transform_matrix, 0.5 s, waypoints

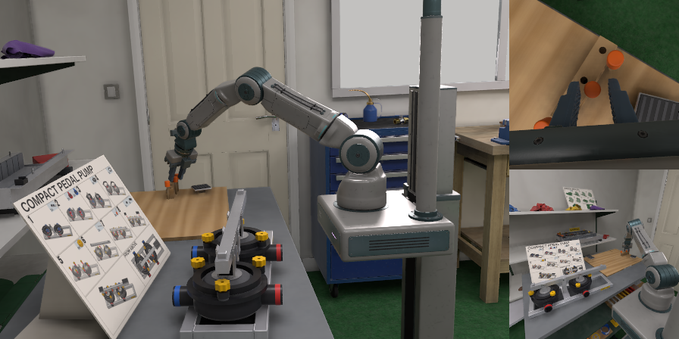R 643 -466 941, 30 -40 -86, -80 -60 0, 31. Base. Camera 466 1494 1399, -6 -97 -22, -100 7 -4
matrix: 0.514 -0.803 0.302 0.643 -0.695 -0.596 -0.402 -0.466 0.503 -0.003 -0.865 0.941; gripper: 0.031
base: 0.000 0.000 0.000

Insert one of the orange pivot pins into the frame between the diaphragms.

matrix: 0.514 -0.803 0.303 0.644 -0.695 -0.596 -0.402 -0.467 0.503 -0.004 -0.864 0.939; gripper: 0.000
